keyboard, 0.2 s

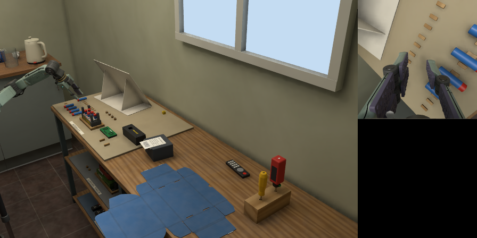R -681 875 2104, 39 87 31, -33 45 -83, 29. Base. Camera 980, -1 45 89, 100 3 0

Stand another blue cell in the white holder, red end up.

> a11 f4 w26 k10 q14 j2
